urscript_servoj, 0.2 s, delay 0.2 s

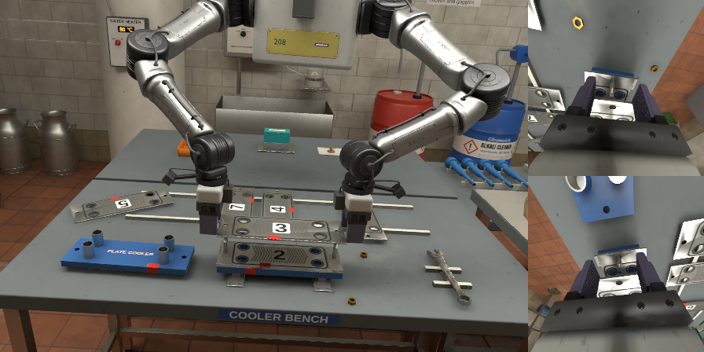R joints 72 20 -109 75 78 -63 -42, 548 -110 126, 0 -2 -100, -98 -21 0, 59. L joints 62 40 -98 95 64 -68 -16, 478 210 124, 0 2 -100, 98 22 1, 59. Torso joints 573. Base. Camera 1349 185 606, -90 -20 -39, -23 97 5
servoj([1.2584, 0.3567, -1.9106, 1.3081, 1.3643, -1.0912, -0.7279]) # right
rq_move(94) # right
servoj([1.0902, 0.6950, -1.7097, 1.6505, 1.1257, -1.1938, -0.2781]) # left
rq_move(94) # left
set_torso([0.573])
set_base([0.000, 0.000, 0.0000])

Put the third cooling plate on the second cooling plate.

servoj([1.2424, 0.3445, -1.9050, 1.3031, 1.3613, -1.0711, -0.7213]) # right
rq_move(95) # right
servoj([1.0784, 0.6861, -1.7030, 1.6416, 1.1283, -1.1708, -0.2767]) # left
rq_move(95) # left
